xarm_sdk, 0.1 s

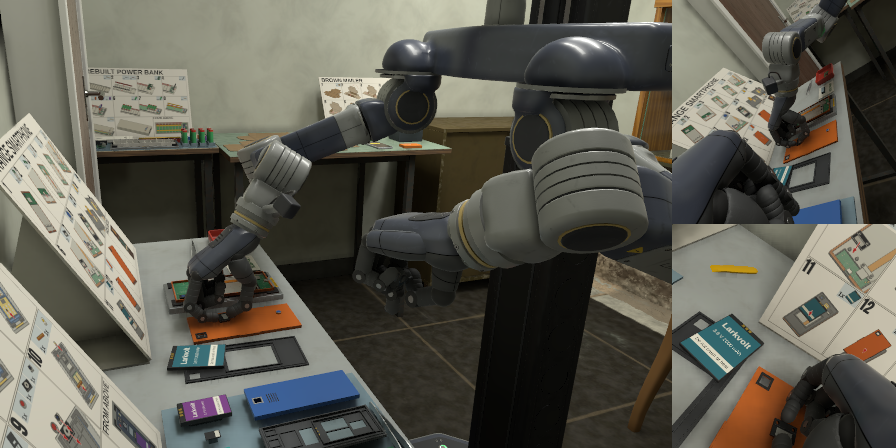R 494 43 4, -5 14 -99, 100 3 -5, 3, tips 17 33 106, 19 59 108, 6 43 69, -10 40 62, -21 40 56. L 367 314 138, 12 -32 -94, -33 88 -34, 0, tips 21 -44 80, 17 -48 124, 6 -44 75, -10 -40 66, -22 -39 60. Base. Camera 611 757 380, -36 -88 -30, -93 36 3
right.set_servo_cartesian([494.0, 43.3, 4.4, -177.0, -8.2, 91.1])
right.set_gripper_position(26)
right.move_thumb(17.3, 33.5, 106.1)
right.move_index(18.7, 59.3, 107.8)
right.move_middle(6.4, 43.4, 69.1)
right.move_ring(-9.7, 39.9, 61.6)
right.move_little(-21.1, 39.5, 55.8)
left.set_servo_cartesian([366.9, 314.3, 138.4, -160.1, 0.2, -159.5])
left.set_gripper_position(0)
left.move_thumb(21.3, -43.9, 80.5)
left.move_index(17.2, -47.6, 124.4)
left.move_middle(6.0, -43.5, 74.7)
left.move_ring(-10.2, -40.2, 66.0)
left.move_little(-22.3, -38.7, 59.9)
base.move(0.0, 0.0, 0.0)

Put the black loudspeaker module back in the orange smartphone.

right.set_servo_cartesian([493.2, 43.0, 8.7, -177.0, -8.1, 91.2])
right.set_gripper_position(1)
right.move_thumb(17.5, 36.7, 104.6)
right.move_index(19.2, 56.4, 106.6)
right.move_middle(6.4, 43.4, 67.2)
right.move_ring(-9.7, 41.0, 59.5)
right.move_little(-20.9, 39.4, 55.5)
left.set_servo_cartesian([366.9, 314.4, 138.4, -160.2, 0.2, -159.5])
left.move_thumb(21.3, -44.0, 80.5)
left.move_index(16.7, -47.7, 124.4)
left.move_middle(6.0, -43.5, 74.6)
left.move_ring(-10.3, -39.5, 66.5)
left.move_little(-22.6, -38.1, 60.4)
